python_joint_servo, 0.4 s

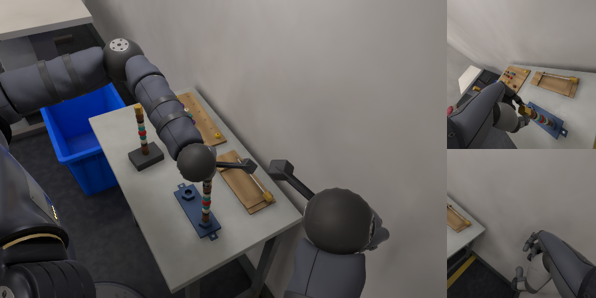R joints 132 82 -106 113 -94 79 -148, 478 -392 385, 0 0 -100, 100 0 0, 21, tips 16 22 106, 17 73 107, 6 44 74, -10 40 66, -22 39 59. L joints 97 -6 -98 92 74 -113 144, 460 -65 224, 3 1 -100, -64 -76 -3, 8, tips 15 -31 125, 15 -65 126, 6 -43 74, -10 -40 66, -22 -39 59. Torso joints 725. Base. Camera 143 -465 895, 45 50 -74, 78 -62 6
right.servo_j([2.302, 1.430, -1.854, 1.978, -1.638, 1.381, -2.589])
right.gripper.move(0.021)
right.move_thumb(0.016, 0.022, 0.106)
right.move_index(0.017, 0.073, 0.107)
right.move_middle(0.006, 0.044, 0.074)
right.move_ring(-0.010, 0.040, 0.066)
right.move_little(-0.022, 0.039, 0.059)
left.servo_j([1.691, -0.110, -1.712, 1.602, 1.298, -1.970, 2.518])
left.gripper.move(0.008)
left.move_thumb(0.015, -0.031, 0.125)
left.move_index(0.015, -0.065, 0.126)
left.move_middle(0.006, -0.043, 0.074)
left.move_ring(-0.010, -0.040, 0.066)
left.move_little(-0.022, -0.039, 0.059)
torso.move(0.725)
base.move(0.000, 0.000, 0.000)

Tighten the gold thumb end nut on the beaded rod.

right.servo_j([2.300, 1.432, -1.856, 1.980, -1.640, 1.378, -2.588])
right.move_thumb(0.016, 0.023, 0.106)
right.move_middle(0.006, 0.044, 0.073)
right.move_ring(-0.010, 0.040, 0.065)
right.move_little(-0.021, 0.039, 0.059)
left.servo_j([1.743, 0.083, -1.754, 1.895, 1.069, -1.630, 1.984])
left.gripper.move(0.000)
left.move_thumb(0.016, -0.043, 0.121)
left.move_index(0.016, -0.053, 0.122)
left.move_middle(0.006, -0.043, 0.071)
left.move_ring(-0.010, -0.040, 0.063)
left.move_little(-0.021, -0.039, 0.056)
torso.move(0.727)
